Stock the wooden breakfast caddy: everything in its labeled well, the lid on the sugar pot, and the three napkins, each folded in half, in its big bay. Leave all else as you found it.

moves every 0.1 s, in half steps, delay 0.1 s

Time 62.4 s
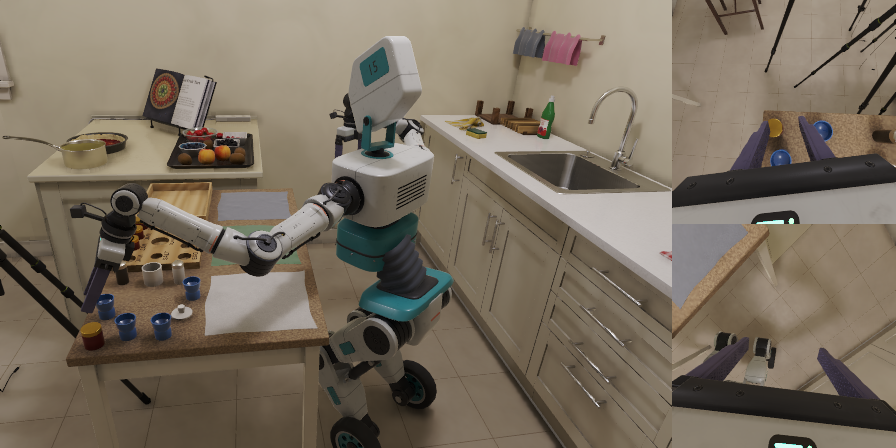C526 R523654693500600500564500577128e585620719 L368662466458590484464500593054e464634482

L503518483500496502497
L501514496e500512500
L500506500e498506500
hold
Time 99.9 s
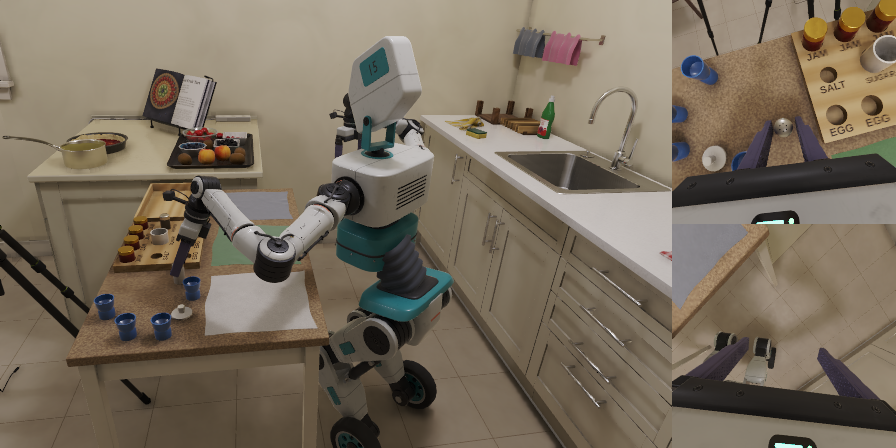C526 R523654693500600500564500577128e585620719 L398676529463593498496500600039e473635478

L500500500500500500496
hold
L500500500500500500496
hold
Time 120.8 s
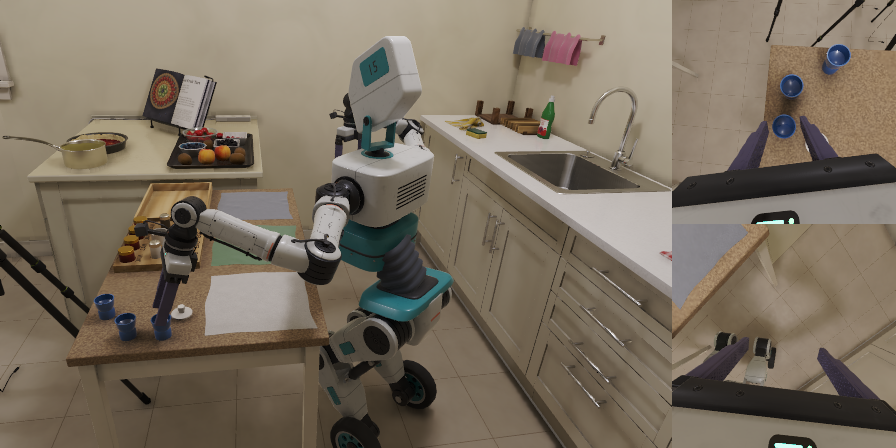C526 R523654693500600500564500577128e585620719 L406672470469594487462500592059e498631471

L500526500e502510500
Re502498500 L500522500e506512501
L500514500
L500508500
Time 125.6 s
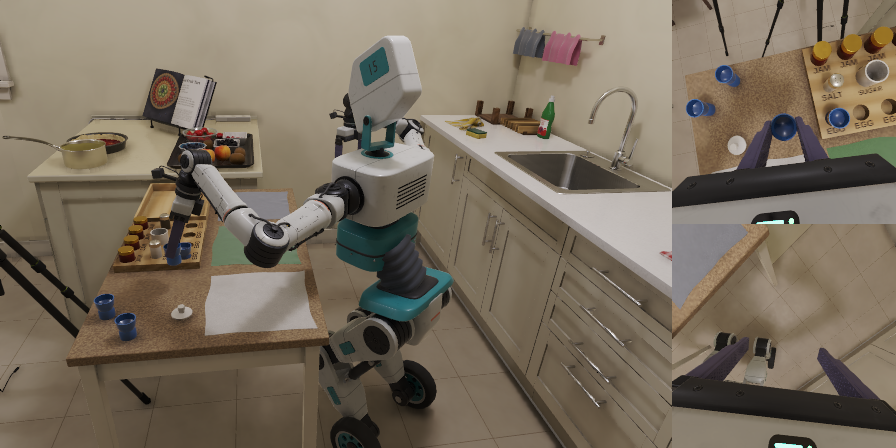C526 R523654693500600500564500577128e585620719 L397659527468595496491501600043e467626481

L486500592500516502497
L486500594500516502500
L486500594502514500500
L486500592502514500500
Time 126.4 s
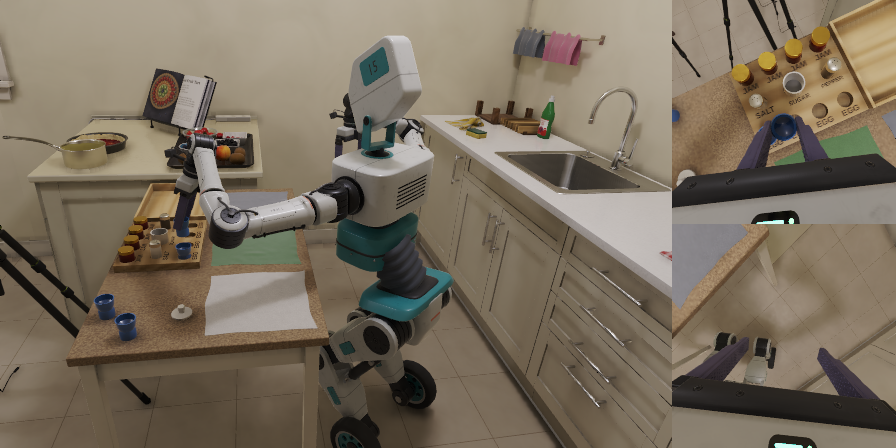C526 R523654693500600500564500577128e585620719 L391659569468595504513500599043e441628504

L486498594502514502500
L486500592500514502500
L487502590500514502500
L486504584501514504500
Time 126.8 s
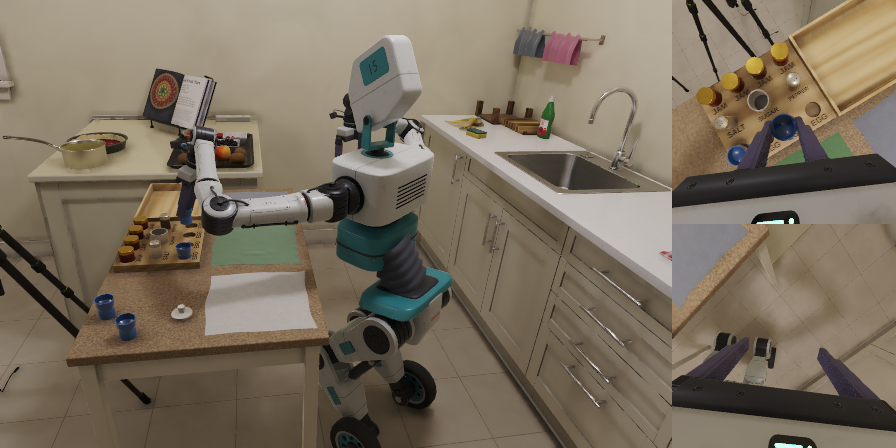C526 R523654693500600500564500577128e585620719 L388659589469595508524500597043e432627520

L488512571501510504500
L493522552502508502500
L495532531
L498536513
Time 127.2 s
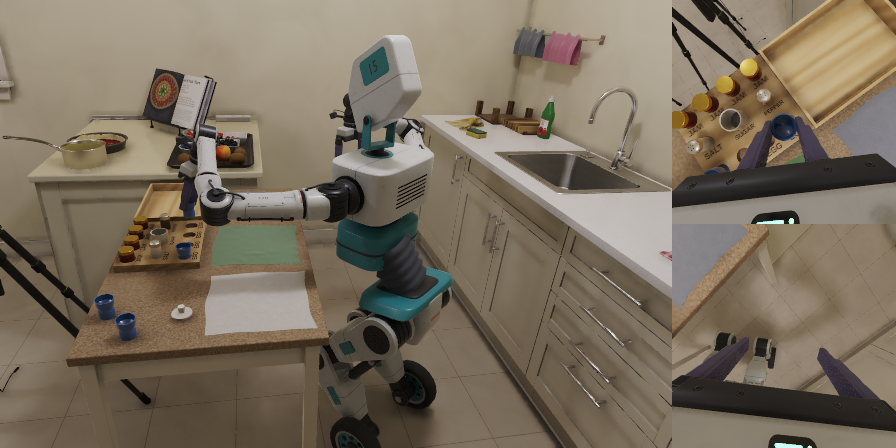C526 R523654693500600500564500577128e585620719 L386662605468594510532500595043e429628532

L501532504500502500497
L500522500500502500497
L500512500
L500504500
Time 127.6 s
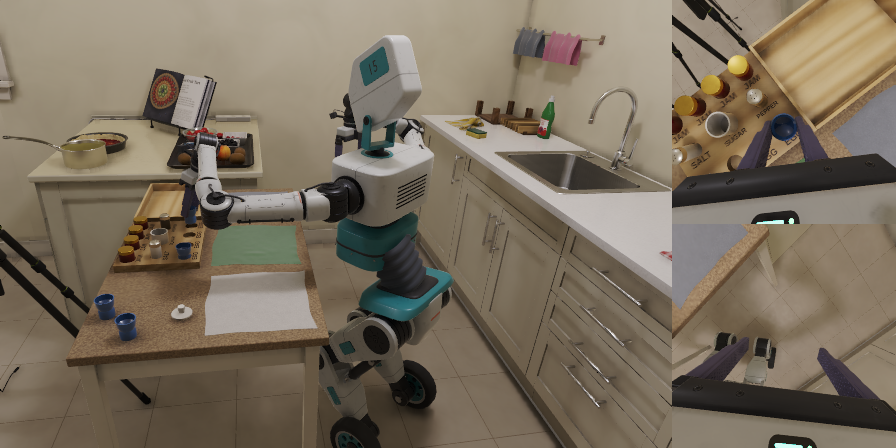C526 R523654693500600500564500577128e585620719 L385669607468594511533500594043e429630532

L500500500500500500497
L500500498500500500497
L500500500500500500497
L500500500500500500497
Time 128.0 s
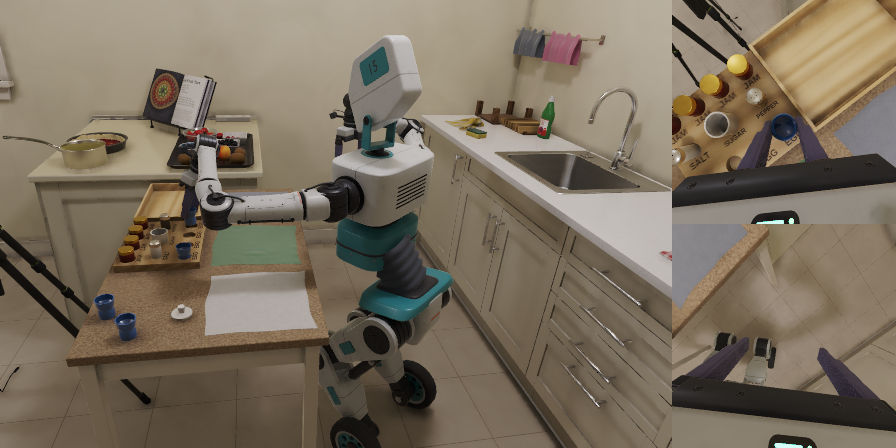C526 R523654693500600500564500577128e585620719 L385670607468594511533500594043e429630532

L500498500500500500497
L500498500500500500497
L500500500500500500497
L500500500500500500497
L500500500500500500497
L502502500500500500497
L502504500500500502497
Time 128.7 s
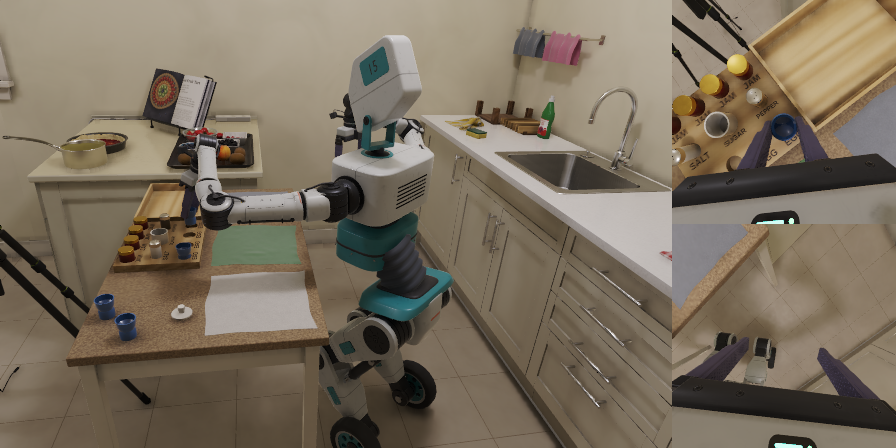C526 R523654693500600500564500577128e585620719 L385670607468594511533500594043e429630532

L502508500500500500497
L502510500500500500497
L502512500500500500497
L500514500500500500497
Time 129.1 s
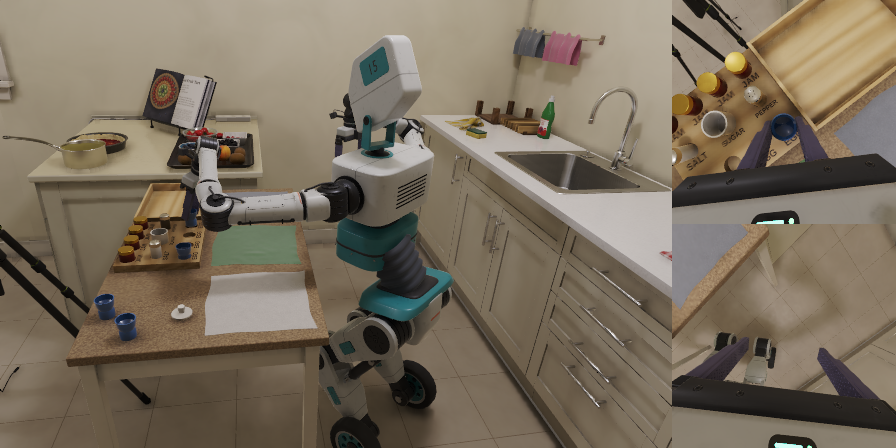C526 R523654693500600500564500577128e585620719 L386671607468594511533500594043e429631531

L500514502500500500497
L500514500500500500497
L500512500500500500497
L500510500500500500497
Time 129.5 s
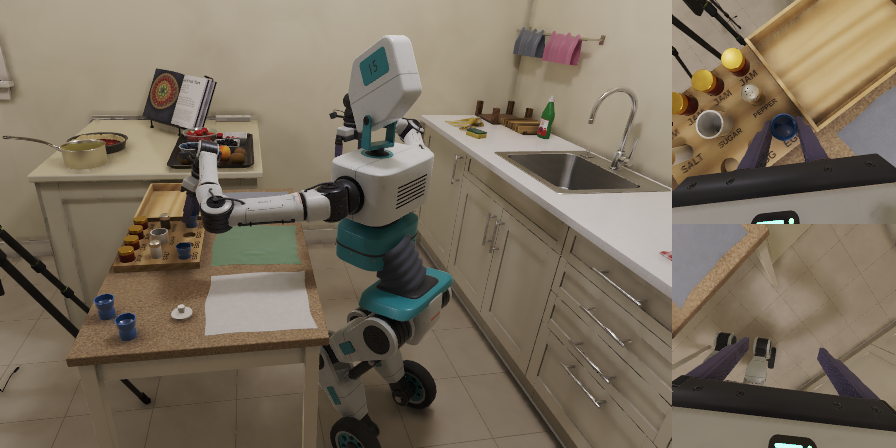C526 R523654693500600500564500577128e585620719 L386675607468594511533500594043e429632531

L500506500500500500497
L500502500500500500497
L500500500500500500497
L500500500500500500497
L500500500500500500497
L500500500500500500497
L500500500500500500511
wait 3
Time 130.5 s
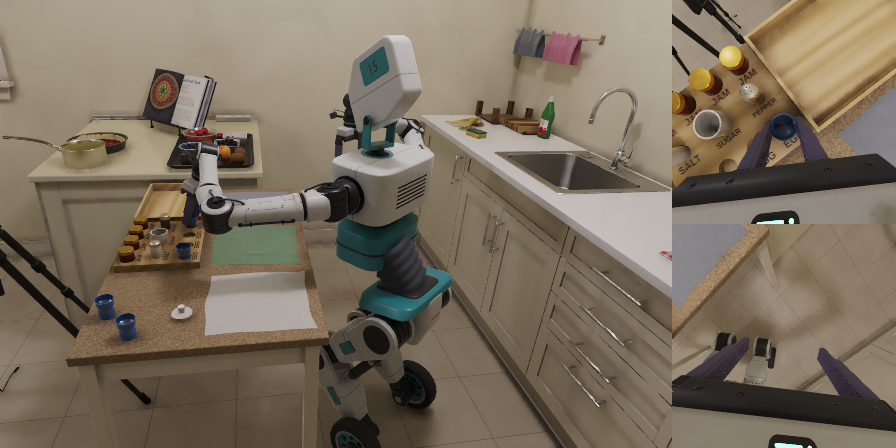C526 R523654693500600500564500577128e585620719 L386676607468594511533500594043e429633530

hold
hold
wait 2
L500496500
L500490500
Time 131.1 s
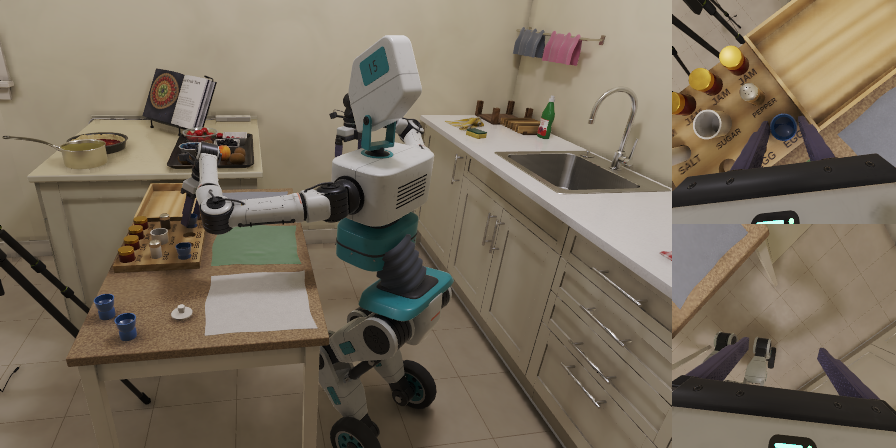C526 R523654693500600500564500577128e585620719 L386676607468594511533500594054e429633530

L500478500
L502470500e498482502
L502460500
L499454494500498500500
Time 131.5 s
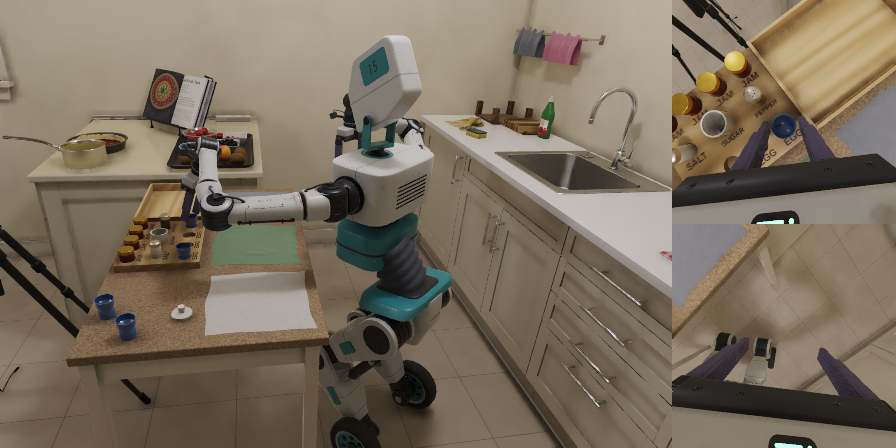C526 R523654693500600500564500577128e585620719 L386670607468594511533500594054e429631531

L499458482500496500500
L500464465500494500500
L500476443500492500500
L499488425500490498504
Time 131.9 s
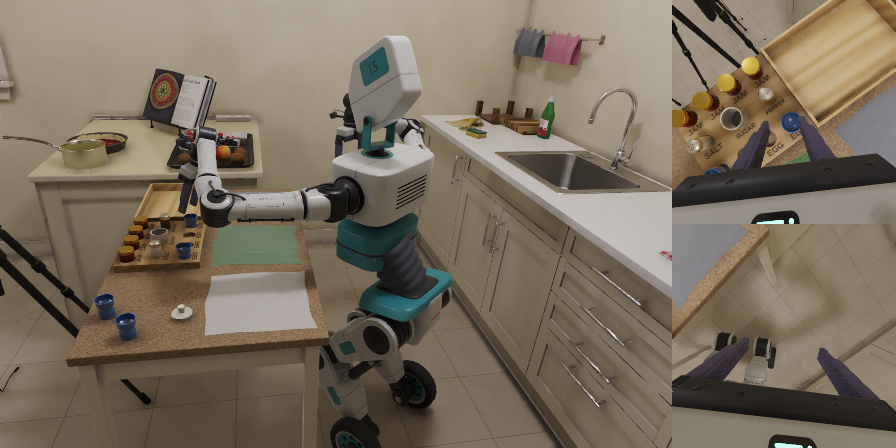C526 R523654693500600500564500577128e585620719 L386662601467594510530500595054e429627529

L499496415500488498500
L501500411500486498500
L501500411498486498500
L500502409498486498505
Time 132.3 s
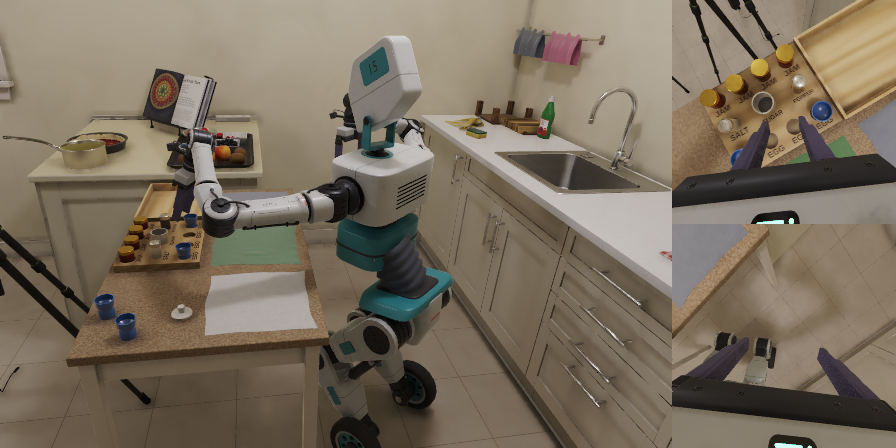C526 R523654693500600500564500577128e585620719 L386661582467594507521500598058e434627516

L500502409500486500500
L500500409500486500497
L500500409498486498500
L499500411498486498500
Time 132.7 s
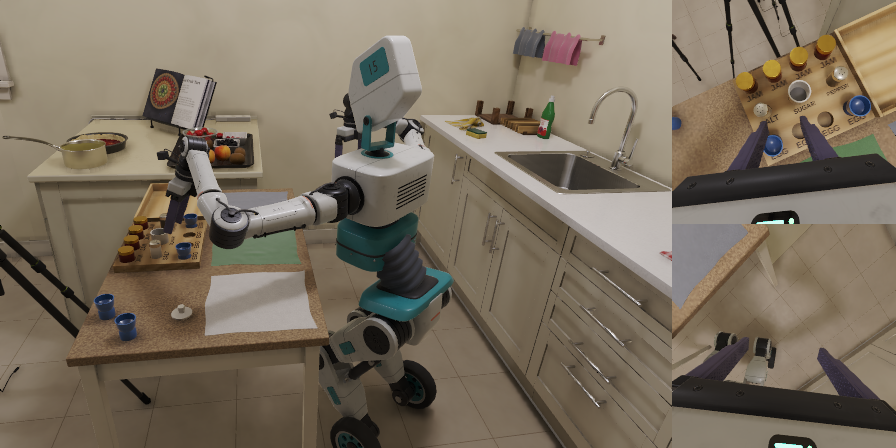C526 R523654693500600500564500577128e585620719 L386661562467594503510500599059e442627502

L499500411500484500500
L500500409500484500500
L500500409498486500500
L500500409498486500500
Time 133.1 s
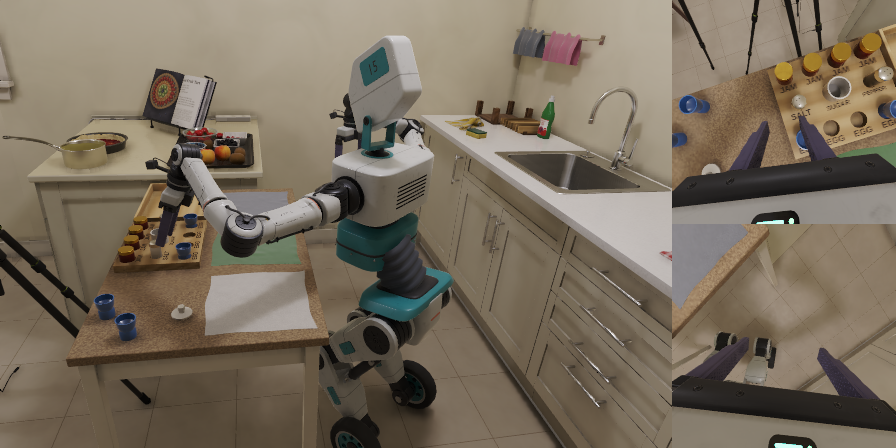C526 R523654693500600500564500577128e585620719 L386661542467594499499500600056e452627491

L500500409500486500500e544502464
L500500409500486502504e542504470
L499500411498486502500
L501500411498486500500
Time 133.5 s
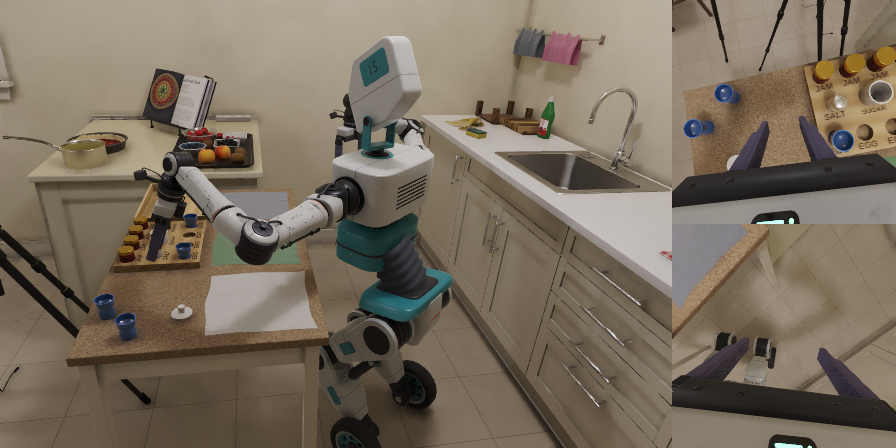C526 R523654693500600500564500577128e585620719 L386661521466594496488500599056e463627483

L500500409498486500500
L500498409498486502500
L498498409500486502500
L500500409500486502500
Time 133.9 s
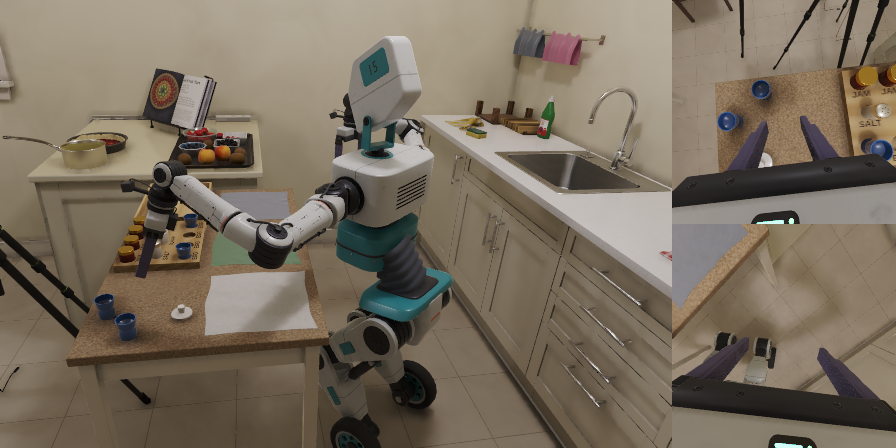C526 R523654693500600500564500577128e585620719 L386661501466594492478501597060e471626479

L501500411498486502500
L501500411498486502503e517502493
L499504415498486502500e517508493
L499508423498488502500
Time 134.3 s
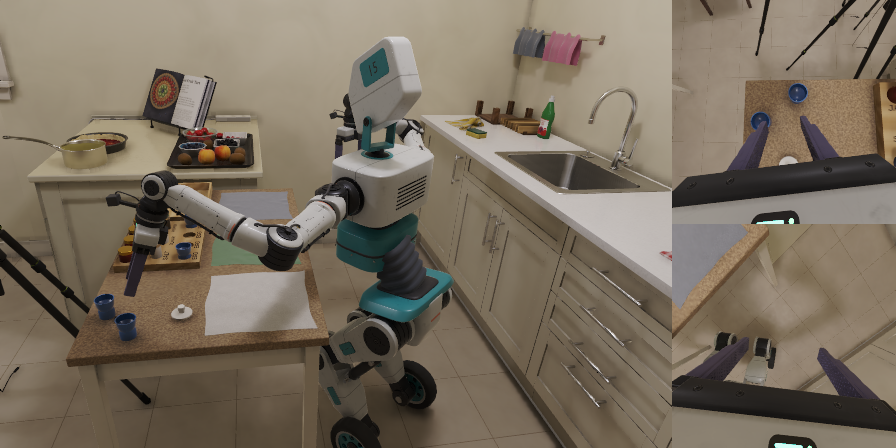C526 R523654693500600500564500577128e585620719 L386661481466593488467500595060e476626476

L500510441498492502500
L501516459498494502497
L500514478
L501512492500498500497
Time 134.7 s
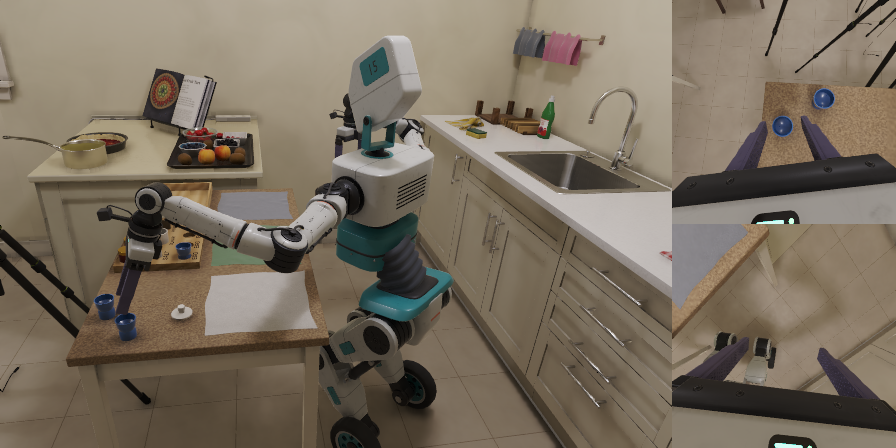C526 R523654693500600500564500577128e585620719 L386664470466593486462500593063e479626475

L500506500500498500497
hold
L500500500
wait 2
L500500500500500500503
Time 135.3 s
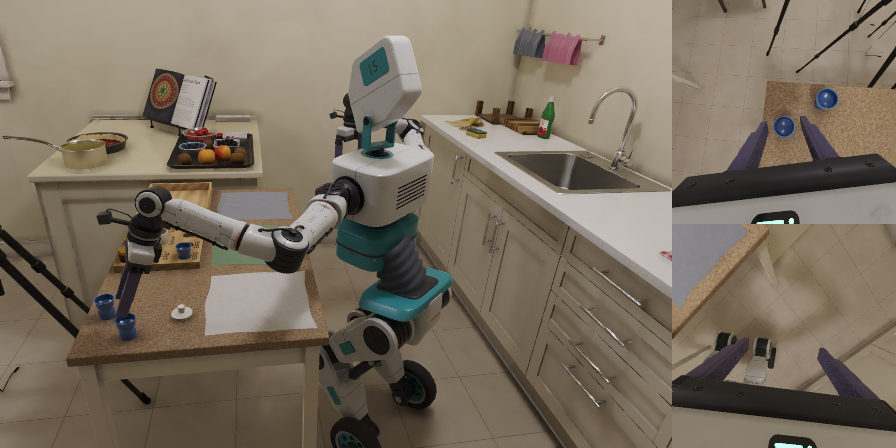C526 R523654693500600500564500577128e585620719 L386665469466593486461500592060e480626475

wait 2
L500504500
L500508500500500500503
L500514500500500500497
L500522500
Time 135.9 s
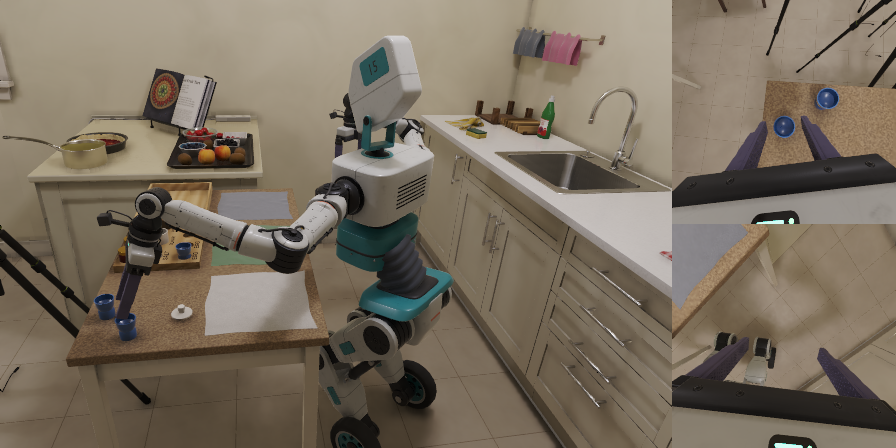C526 R523654693500600500564500577128e585620719 L386666469466593485461500592063e480626475

L500526500500500500497
L500528500
L500530500
L500528500
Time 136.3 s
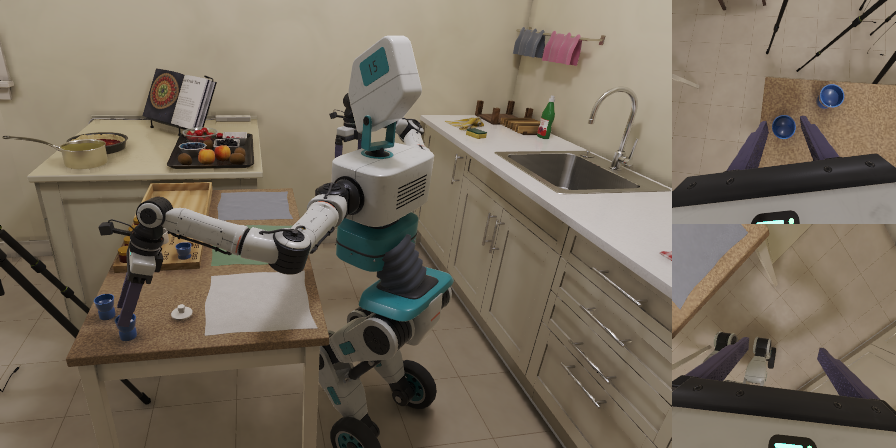C526 R523654693500600500564500577128e585620719 L385672469466593485461500592060e481627475

L502524500
L502522500500500500503e504512497
L500516500e502510500
L498508500500500500497
